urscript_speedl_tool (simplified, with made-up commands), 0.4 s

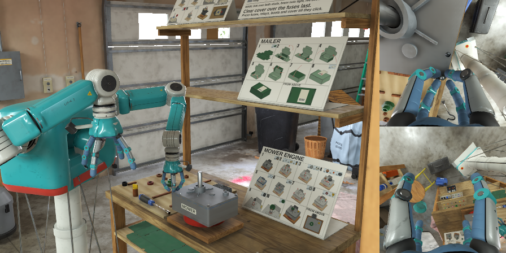R -221 307 981, 1 100 1, 32 -1 95, 126, tips 0 -73 123, 72 0 123, 0 72 123, -72 0 123. L -79 595 1535, 0 100 -1, 12 -1 -99, 15, tips 0 14 122, 14 0 122, 0 -14 122, -18 0 123. Base. Camera 751, 0 21 98, 100 2 0

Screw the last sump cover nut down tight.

right: speedl(in_tool([-0.001, 0.000, 0.000, 0.00, 0.00, 0.00]), a=5)
right: rq_move(0)
right: set_thumb([0.000, 0.000, 0.000])
right: set_index([0.000, 0.000, 0.000])
right: set_middle([0.000, 0.000, 0.000])
right: set_ring([0.000, 0.000, 0.000])
left: speedl(in_tool([0.001, 0.000, -0.022, 0.00, 0.00, -1.53]), a=5)
left: rq_move(205)
left: set_thumb([0.000, 0.004, 0.000])
left: set_index([0.005, 0.000, 0.003])
left: set_middle([0.000, 0.003, 0.000])
left: set_ring([0.003, 0.000, 0.000])
set_base([0.000, 0.000, 0.000])
